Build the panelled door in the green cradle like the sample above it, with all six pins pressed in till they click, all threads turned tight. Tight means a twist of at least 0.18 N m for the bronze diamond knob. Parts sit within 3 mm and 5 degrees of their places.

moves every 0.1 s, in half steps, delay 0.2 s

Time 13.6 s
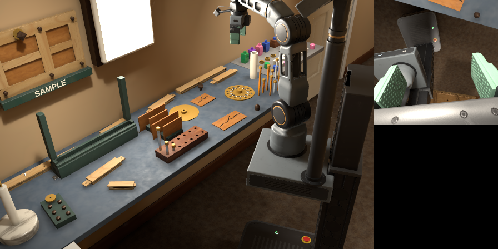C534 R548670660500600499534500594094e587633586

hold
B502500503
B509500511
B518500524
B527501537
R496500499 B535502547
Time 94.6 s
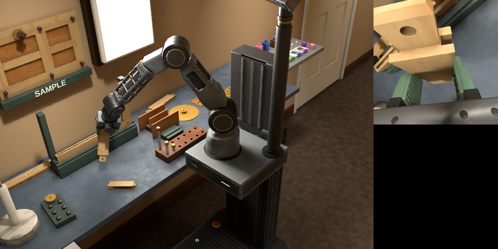C534 R401745605461585535590529532044e486648585

R502462510533480503500
R502458510535478501500
R500456510535480501500
R501454512533480501500
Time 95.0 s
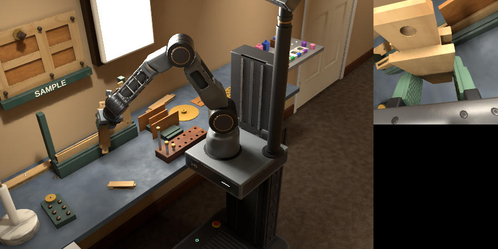C534 R402736608452573549582518554044e491645583

R501454512531480501500
R499462513525486501500
R496474509516490500500
R495488505508496500500
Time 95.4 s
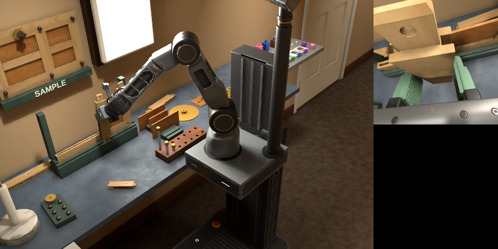C534 R402728610444561556574505567044e495643583

hold
hold
R485504516
R468506533500498500500
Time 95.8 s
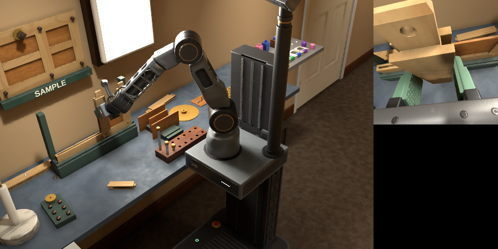C534 R401725611442557559571500571044e496643583

R458510542
R459508540
R463508537
R465508534
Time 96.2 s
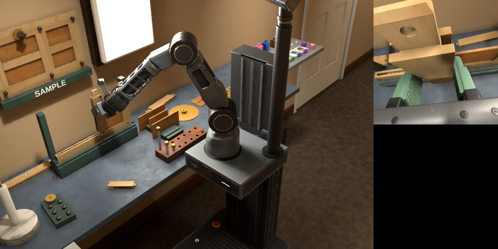C534 R394726618442557558570499571044e490646585

R478508521
R491510506
R500512500
R502516500
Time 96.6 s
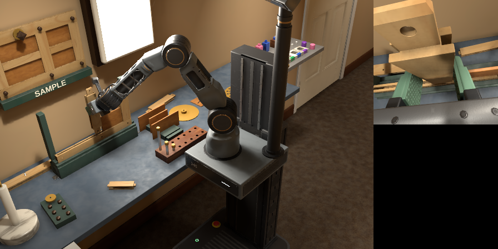C534 R388728624442557558570500571044e485649588

R508512507
R513506514
R513506512
R505510505
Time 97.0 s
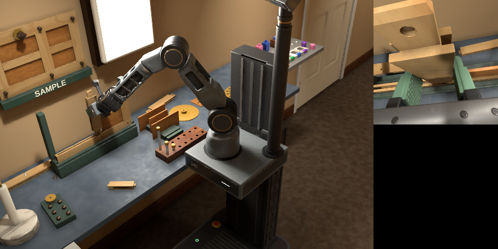C534 R389731624441557558570500571044e484649588

R500508500
hold
hold
hold
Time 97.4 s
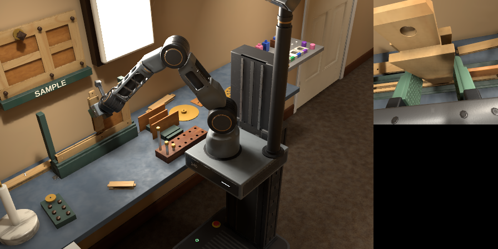C534 R390732626442557558570500571044e484650589

R500510498
R500518498
R500522500
R500520500
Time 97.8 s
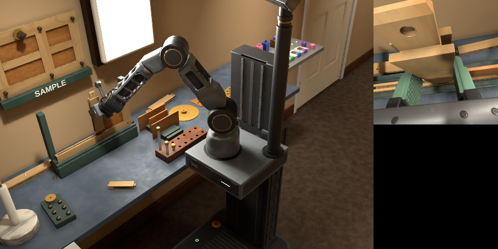C534 R390734626442557558570500571044e483650589

R500514500
hold
hold
R500502500500500500511
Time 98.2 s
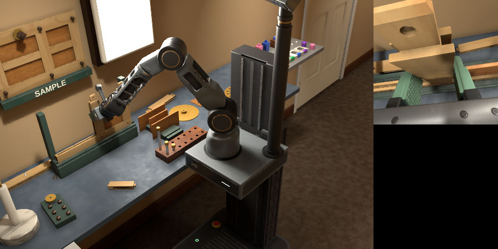C534 R390737626442557558570499571044e482651589

hold
hold
hold
hold
hold
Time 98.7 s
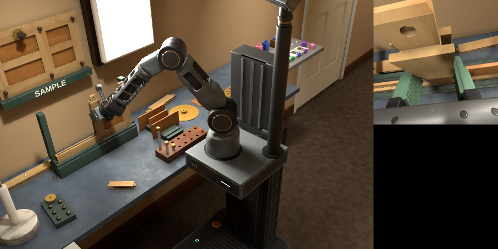C534 R390737626442557558570499571051e482651589

hold
hold
hold
R512500489
R526500478
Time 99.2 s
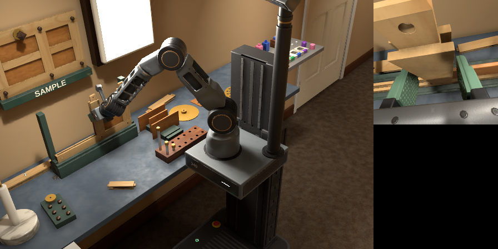C534 R390737626442557558570499571055e481651589

R545502472496506499500
R559504479489514498500
R567510500484520500500
R568514522480526500474
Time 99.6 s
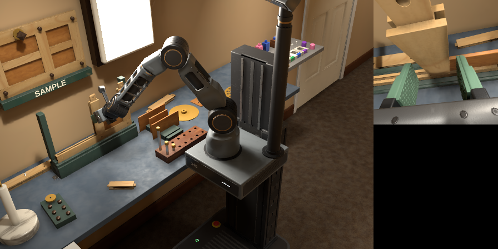C534 R397738621443558559572501569055e487648586

R565514533475530499500
R559514534475530499500
R553514536477530499500
R551512536477530499500
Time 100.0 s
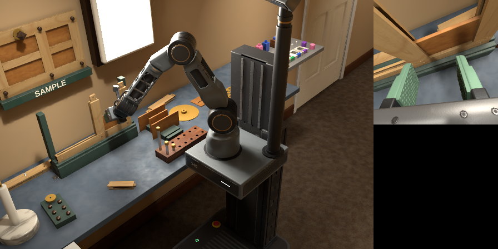C534 R411740625455567559584510553048e493645588

R547510535477530499500
R544510533477530499500
R544512531477530497500
R544512531477530497500
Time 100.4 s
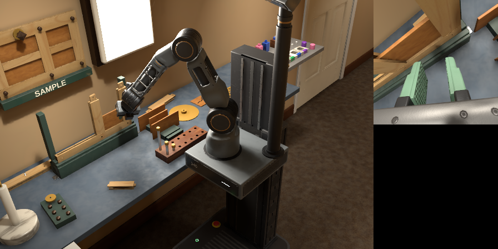C534 R421742632466576556593517534029e496644590

R542508532479530498500
R542508532479530498500
R541508530477530499500
R541506528477530499500
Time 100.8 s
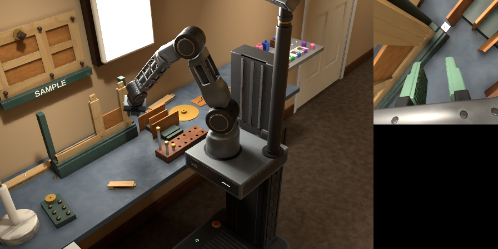C534 R430745639479585548598519509029e498643594

R541506530477530499500
R543506529479530498500
R543506529479532498500
R543504529479530498500
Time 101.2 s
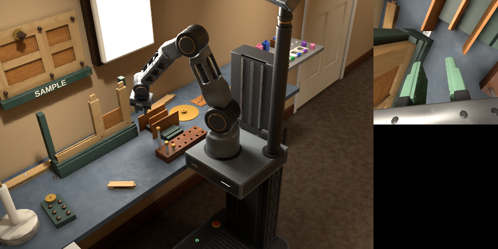C534 R439746645489592537597518484029e500643597

R543504529478530501500
R546504531480530500500
R550504532479532498500
R552504532479530498500
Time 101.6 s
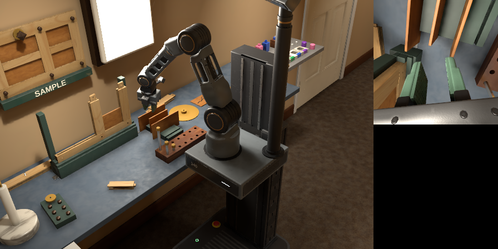C534 R450747652497598521590512457029e503643602

R556506533479530498500
R556508533481528498500
R542512524485522499500
R528516514490516500500
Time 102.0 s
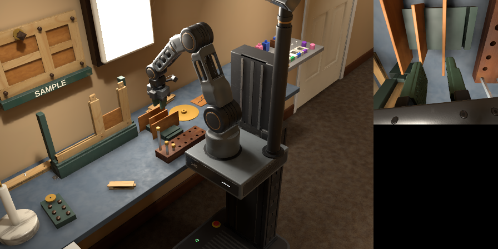C534 R461748659501600506578504437029e505644608

R513512505
hold
hold
hold
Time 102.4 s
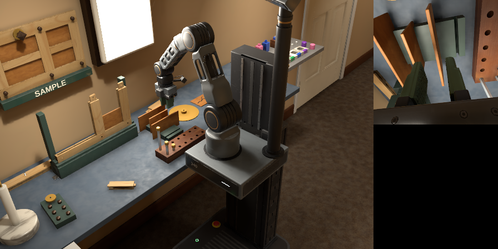C534 R466751662501600500571499430029e505645611

hold
R500546502
R501588504
R501582504
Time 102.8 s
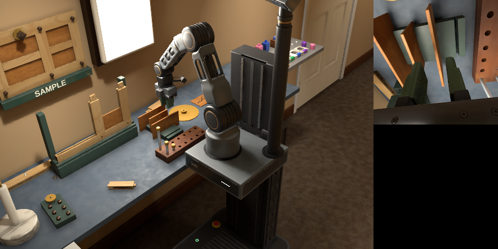C534 R466754662501600500571500430029e504646613

R500550500500502500500
R502532498
R500530500
R500518500
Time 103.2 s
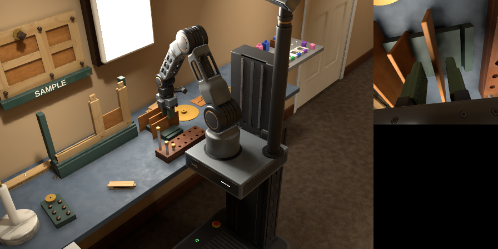C534 R466767662501600500571499429029e499652620

hold
hold
R498500500500500500470
hold
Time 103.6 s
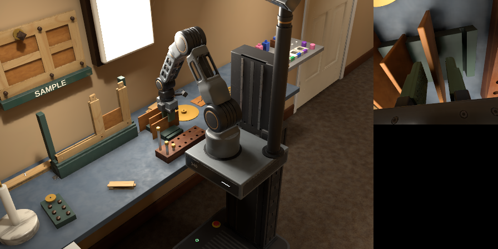C534 R467770662501600500571499429029e498653621

R500500500
hold
hold
hold
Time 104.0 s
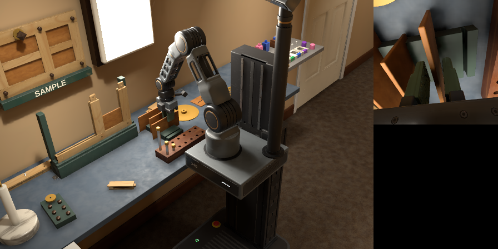C534 R466770662501600500571499429013e498653621

hold
hold
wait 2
R500482500
R500466498
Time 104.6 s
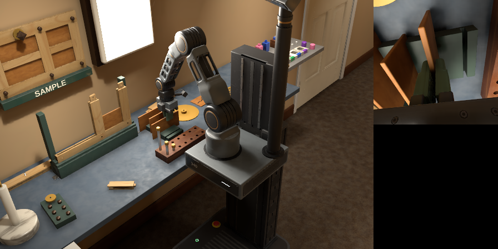C534 R466770662501600500571499429005e498653621

R491456488
R480456474
R456462450499498504500
R437468428499498506500
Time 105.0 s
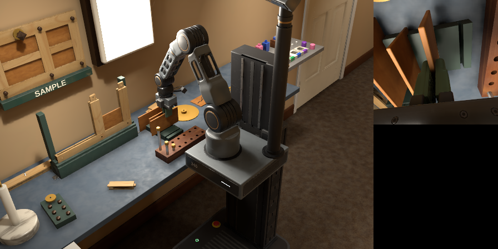C534 R464762659501600500571499429005e500649615

R427472418500498508500
R420470417500496510500
R419468421500496510500
R418466424500498508500
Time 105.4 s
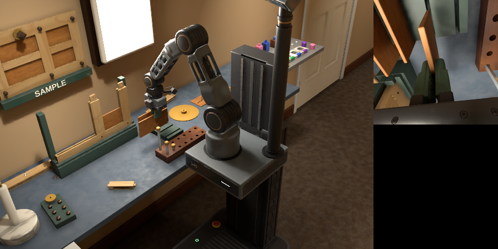C534 R452756645497600500572503431005e499646608

R417464428499500506500
R415462429499500506500
R414458433
R413456437
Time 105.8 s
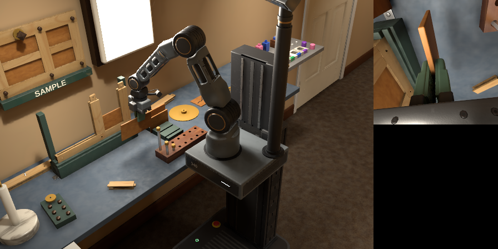C534 R435749630492600501573507431005e497645600

R412456442500500498500
R410456444499500496500
R408456444499502494500
R408462446499502494500
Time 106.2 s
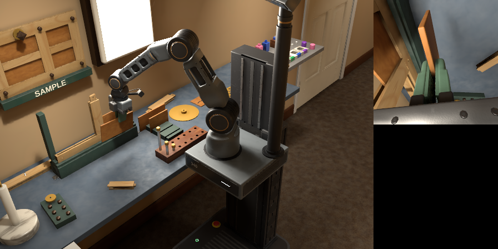C534 R413738615492600501573506432005e489647594

R407474451498502492500
R406488455498502492500
R409514467499502494500
R420538479499502494500
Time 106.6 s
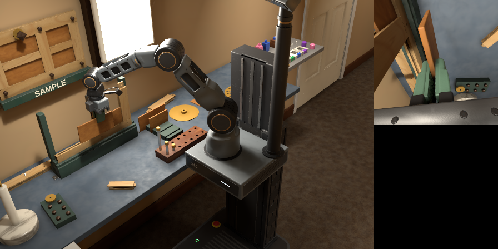C534 R394732604499600500572501430005e474657592

R444546496
R466542505500500500500
R488522509
hold
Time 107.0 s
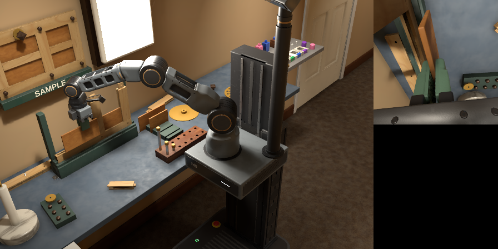C534 R381741602502600500571499430005e462672592

hold
hold
R473506526
R451512548
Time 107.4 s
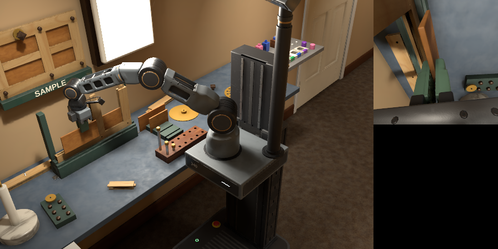C534 R380742603501600500571499430005e462672592

R461516539
R487514515
R502510500
R502514500
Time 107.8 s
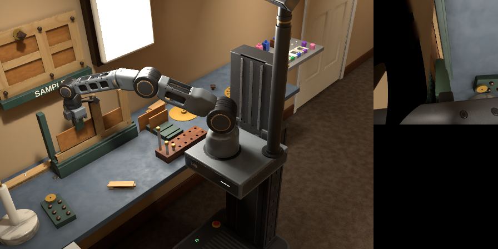C534 R374744610502600500571499430005e456684596

R500510500
hold
hold
hold
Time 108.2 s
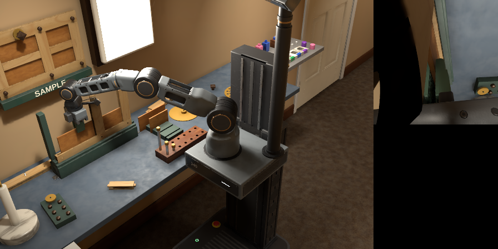C534 R374747610501600500571499430005e456684595

R508500507
R513502514
R511504512
R503506505
R500504500
